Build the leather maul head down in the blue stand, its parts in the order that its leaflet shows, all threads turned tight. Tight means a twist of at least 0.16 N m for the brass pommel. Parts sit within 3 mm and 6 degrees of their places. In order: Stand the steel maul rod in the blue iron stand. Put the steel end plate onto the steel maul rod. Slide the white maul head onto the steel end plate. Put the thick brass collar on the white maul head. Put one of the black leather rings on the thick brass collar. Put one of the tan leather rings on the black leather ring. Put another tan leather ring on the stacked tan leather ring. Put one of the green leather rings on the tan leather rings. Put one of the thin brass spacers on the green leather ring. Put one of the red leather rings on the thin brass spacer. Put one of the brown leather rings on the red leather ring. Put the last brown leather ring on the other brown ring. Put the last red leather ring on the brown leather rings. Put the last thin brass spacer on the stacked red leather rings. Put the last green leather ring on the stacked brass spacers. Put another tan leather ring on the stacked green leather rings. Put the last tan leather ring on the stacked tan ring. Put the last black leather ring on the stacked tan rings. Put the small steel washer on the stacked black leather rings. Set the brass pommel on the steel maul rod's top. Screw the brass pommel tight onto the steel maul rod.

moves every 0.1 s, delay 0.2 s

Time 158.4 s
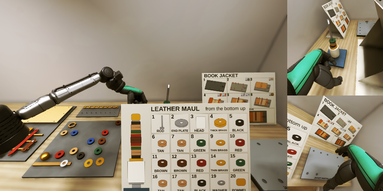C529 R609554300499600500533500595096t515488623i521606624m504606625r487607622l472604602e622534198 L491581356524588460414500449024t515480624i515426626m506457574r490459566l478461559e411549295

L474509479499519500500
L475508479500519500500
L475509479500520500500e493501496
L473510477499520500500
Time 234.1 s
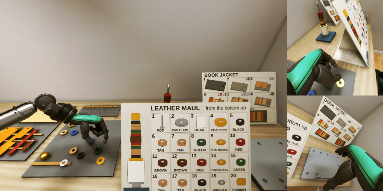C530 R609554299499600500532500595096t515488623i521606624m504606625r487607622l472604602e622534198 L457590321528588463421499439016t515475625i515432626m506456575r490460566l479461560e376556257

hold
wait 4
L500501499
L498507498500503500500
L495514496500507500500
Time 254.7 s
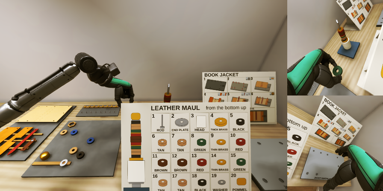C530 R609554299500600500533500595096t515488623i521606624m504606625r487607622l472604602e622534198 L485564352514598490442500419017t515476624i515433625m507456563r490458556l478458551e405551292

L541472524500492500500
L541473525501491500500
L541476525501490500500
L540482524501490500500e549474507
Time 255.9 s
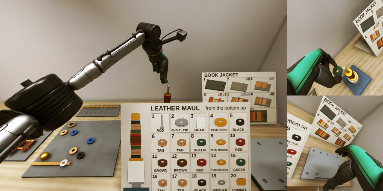C530 R609554299499600500532500595096t515488623i521606624m504606625r487607622l472604602e622534198 L523548374516599493463499407017t515476624i515433625m507456563r490458556l478458551e448533302

L503500500
L504501499
L505501498
L505501498
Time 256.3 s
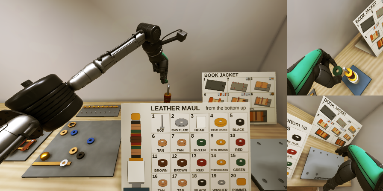C530 R609554299499600500533500595096t515488623i521606624m504606625r487607622l472604602e622534198 L524548374516599493463500407017t515476624i515433625m507456563r490458556l478458551e448533302

L505501499
L505501499
L505501498
L505500498
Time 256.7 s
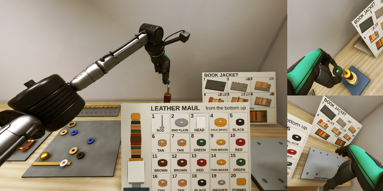C530 R609554299499600500533500595096t515488623i521606624m504606625r487607622l472604602e622534198 L526548374516599493463500407017t515476624i515433625m507456563r490458556l478458551e449533302

L505501499
L504501499
L502501499
L501501499
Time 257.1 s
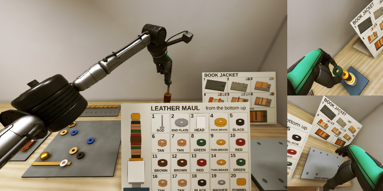C530 R609554299499600500533500595096t515488623i521606624m504606625r487607622l472604602e622534198 L528549373516599493463500407017t515476624i515433625m507456563r490458556l478458551e451533302

L500503500
L500505500
L500506500
L500506500
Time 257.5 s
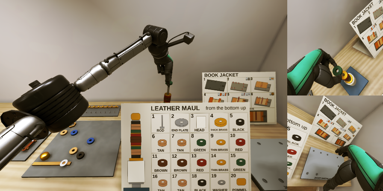C530 R609554299499600500532500595096t515488623i521606624m504606625r487607622l472604602e622534198 L529550373516599493463500407017t515476624i515433625m507456563r490458556l478458551e451534302

L499506500
L499505500
hold
hold
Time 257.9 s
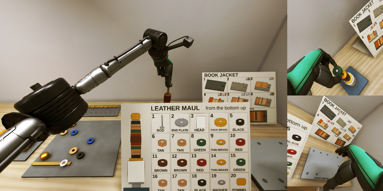C530 R609554299499600500532500595096t515488623i521606624m504606625r487607622l472604602e622534198 L529552373516599493463500407017t515476624i515433625m507456563r490458556l478458551e450535302

L500501500500500499500
L499506500497500492500
L497512501494500486500
L495517502493500483500
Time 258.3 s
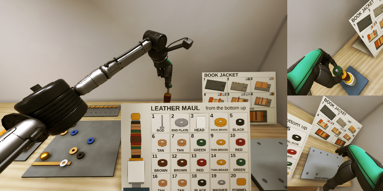C530 R609554299499600500532500595096t515488623i521606624m504606625r487607622l472604602e622534198 L529553373518598493463500407017t515476624i515433625m507456563r490458556l478458551e449537303

L496517501494500482500t499492499i501507499r500499500
L498517500496500487500t499493499i501506499m500500501r500499501l500500501
L499516500497500493500t499496499i500504499m500500502r500500502l501501502
L501510500i501505499m500500503r500501503
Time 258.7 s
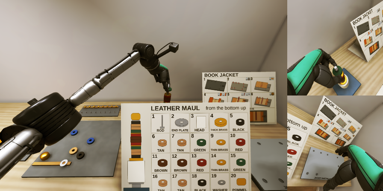C530 R609554299499600500532500595096t515488623i521606624m504606625r487607622l472604602e622534198 L528560373540590484463500407017t515476624i515432625m507456563r490457556l478458551e441548302

L500504500m500500503l501501502
Lr500501502l500501502
hold
hold
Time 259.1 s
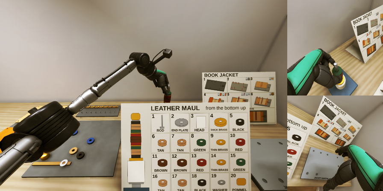C530 R609554299499600500533500595096t515488623i521606624m504606625r487607622l472604602e622534198 L528563373544588483463500407017t514476624i515432625m507456566r490458559l479459553e441550302

Lt501495499i500504499m500501501
Lt500497500i500502500m500500501
L500499500t499500500i501500500m500499500
Lt500501500i500499500m500499499
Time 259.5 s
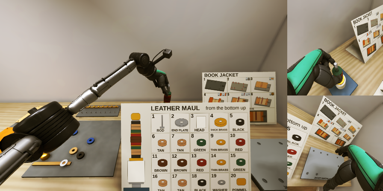C530 R609554299499600500533500595096t515488623i521606624m504606625r487607622l472604602e622534198 L528563373544588483463500407017t515476624i515432625m507456567r490459560l478460554e441550302

Lt500502500i500499500
Lt500502500i500498500
Lt500503500i500497500
Li500496500m500501502r500500502l500500501
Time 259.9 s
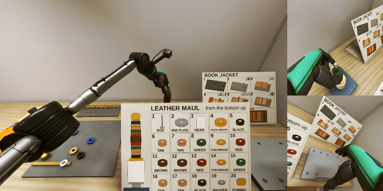C530 R609554299499600500532500595096t515488623i521606624m504606625r487607622l472604602e622534198 L528563373543588482463500407020t514478624i516431626m507455566r490459560l478460554e441550302

Lm500501505l501501502
Lt501501500m500501505r500500503l501501504
Lm500500505l501501503
Lr500500502l500500502
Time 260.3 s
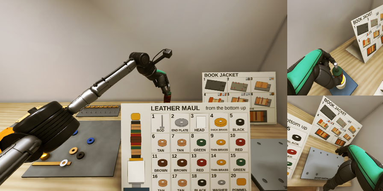C530 R609554299499600500532500595096t515488623i521606624m504606625r487607622l472604602e622534198 L528563373544588482463500407024t514480624i516426626m507456571r490459562l479461557e441550302

Lr500500502l500500501
L493496502l500500501
L482491507e490494500
L468491506501502500500r500501501e480496500
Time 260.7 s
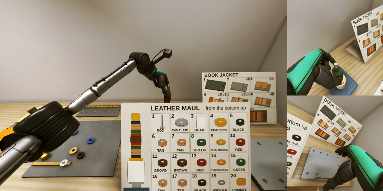C530 R609554299499600500532500595096t515488623i521606624m504606625r487607622l472604602e622534198 L528563373543588482463500407024t515481624i516426626m507456574r490459565l479461559e441550302

L457497500501506501500e470503497
L452504491502511502500
L452513482503514503500
L453517477504515503500
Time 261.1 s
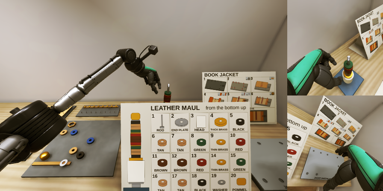C530 R609554299499600500532500595096t515488623i521606624m504606625r487607622l472604602e622534198 L511561373540589481456501410024t515481624i516426626m507456574r490460566l479461559e429551301

L453519476503516503500
L453519476503517503500
L454519476503517503500
L454519476503516503500
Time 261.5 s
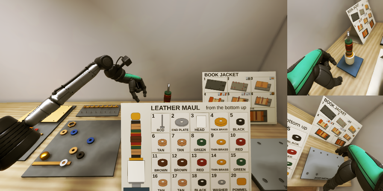C530 R609554299499600500532500595096t515488623i521606624m504606625r487607622l472604602e622534198 L490569364532592479437504423024t515481624i516426626m507456574r490460566l479461559e412558294

L453519475503516503500e468506477
L453519475503516503500
L453519476503517503500
L454519476503517503500
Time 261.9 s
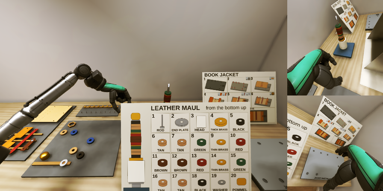C530 R609554299499600500532500595096t515488623i521606624m504606625r487607622l472604602e622534198 L473576355524595478423505437024t515481624i516426626m507456574r490460566l479461559e401562287

L453519476503516503500
L453519476502514503500
L453520476502513503500
L454522476502513503500
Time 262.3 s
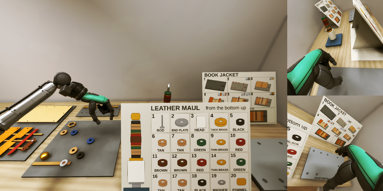C530 R609554299499600500532500595096t515488623i521606624m504606625r487607622l472604602e622534198 L450585344514597479409504458024t515481624i516426626m507456574r490460566l479461559e388563273

L455523476503514503500
L457525478503514503500
L461527479502513503500
L469527484501509502500e490493483
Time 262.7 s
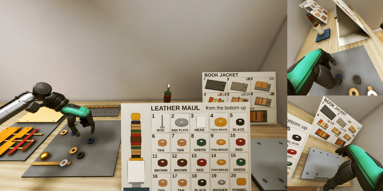C530 R609554299499600500532500595096t515488623i521606624m504606625r487607622l472604602e622534198 L431595334506598482403501477024t515481624i516426626m507456574r490460566l479461559e380561262

L479524489
L488517494500501500500
L495508497
hold
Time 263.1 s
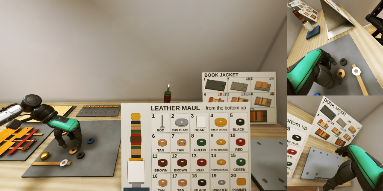C530 R609554299499600500533500595096t515488623i521606624m504606625r487607622l472604602e622534198 L421605329503598483401500485024t515481624i516426626m507456574r490460566l479461559e377559257

L500500500
hold
L500501500t500499500
L500502501
L500503501
L500504500
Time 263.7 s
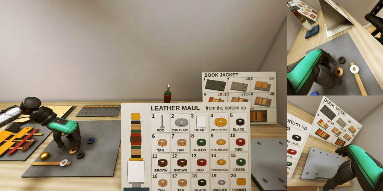C530 R609554299499600500532500595096t515488623i521606624m504606625r487607622l472604602e622534198 L420606329503598483401500485024t515480624i516426626m507456574r490460566l479461559e377560256

L500505500
L500505500
L500505500
L500505499
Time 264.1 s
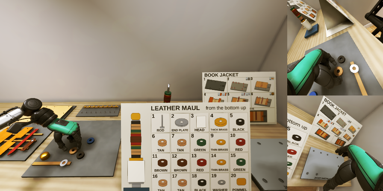C530 R609554299499600500532500595096t515488623i521606624m504606625r487607622l472604602e622534198 L420608329503598483401500485024t515480624i516426626m507456574r490460566l479461559e377560257

L500505499
L500504500
L500503500
L500503500
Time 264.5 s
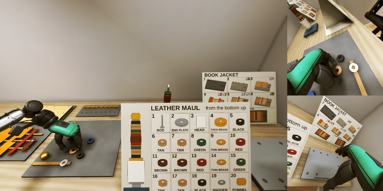C530 R609554299499600500532500595096t515488623i521606624m504606625r487607622l472604602e622534198 L420610329503598483401500485024t515480624i516426626m507456574r490460566l479461559e377561256

L500503500
L500500500i499500500
hold
hold
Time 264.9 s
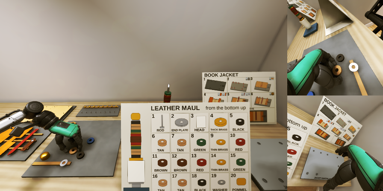C530 R609554299499600500533500595096t515488623i521606624m504606625r487607622l472604602e622534198 L420611330503598483401500485024t515480624i516427625m507456574r490460566l479461559e377561257

hold
Lm499500501
hold
Lt500496500i500505500
hold
Lt500496500i500506500
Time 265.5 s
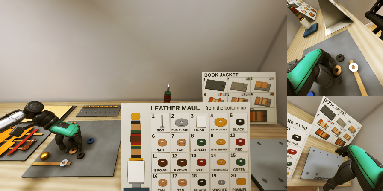C530 R609554299499600500533500595096t515488623i521606624m504606625r487607622l472604602e622534198 L420611329503598483401500485023t515479624i515427626m506456574r490460566l479461559e377561257

Lt500496500i500506500
Li500506500
Lt500501500i500503499
Lt500497499i501506498m500500499
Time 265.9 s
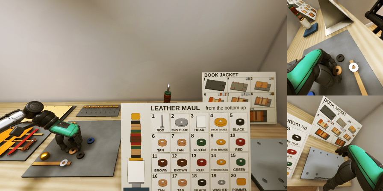C530 R609554299499600500533500595096t515488623i521606624m504606625r487607622l472604602e622534198 L420611330503598483401500485016t515475624i515431626m506456574r490460566l479461559e377561257

Lt500491498i501510497m500500497r500500497l500500498
L500496500t501490498i501508498l501500497
L500491500m500500497r500500497
L500482500500498500500t501492499i501506499m500500497r500500497l501499497
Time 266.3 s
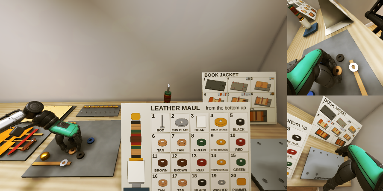C530 R609554299499600500532500595096t515488623i521606624m504606625r487607622l472604602e622534198 L420611329503598483401500485015t515475624i515434625m506456572r490460564l479461558e377561257

L500474500500496500500t500495499i500503499m500500497
L503468501500491500500t501496499m500500497r500499498
L509464504500486500500i500504499l500499499
L519462509500484500500r499499499
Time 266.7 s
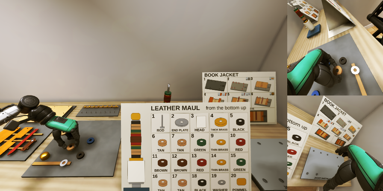C530 R609554299499600500533500595096t515488623i521606624m504606625r487607622l472604602e622534198 L421601330504598483402500478016t515475624i515432625m506456568r491460561l479460555e376557255

L531464514500485500500
L539468518500487500500
L543472520500488500500
L545474520501489500500
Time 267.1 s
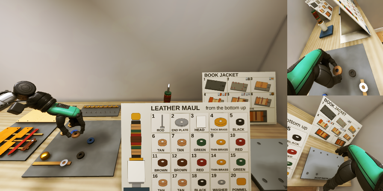C530 R609554299500600500533500595096t515488623i521606624m504606625r487607622l472604602e622534198 L432586335507598484409500458016t516475624i515432625m506456567r490459560l479459554e377557259

L546476520501489500500e518503529
L546476520500488500500
L546476520500487500500t500495499i501506499
L546477520501486500500t500494499i501507499m500500499r500499499
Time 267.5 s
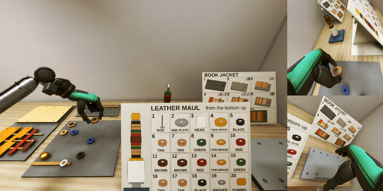C530 R609554299500600500533500595096t515488623i521606624m504606625r487607622l472604602e622534198 L449576342509598485416500445016t516475624i515432625m506456567r490459560l479459554e383559269

L546477520501486500500t500493499i501508499m500499498r500499498l500500499
L545477520501487500500t500492498i501508498m500499497l500499498
L545477520501487500500r500499498
L546478521501488500500m500500498r500499498l500499498
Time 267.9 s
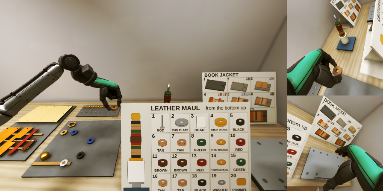C530 R609554299500600500533500595096t515488623i521606624m504606625r487607622l472604602e622534198 L471565352512598487430499429016t515475624i515433625m506455565r490458558l478459553e398557286

L546477521500490499500
L546477520500491500500e540479523
L546478520501490500500e541477519
L546479521501489500500e545477516
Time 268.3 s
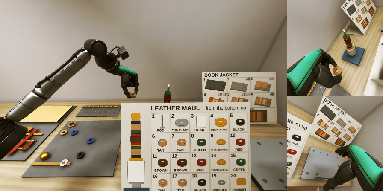C530 R609554299500600500533500595096t515488623i521606624m504606625r487607622l472604602e622534198 L489556359514598489440499420016t515475624i515433625m506455563r490457557l478458551e411552295

L546480521501487500500e547476512
L545485520501487500500
L541490518501489500500
L534498515501492500500
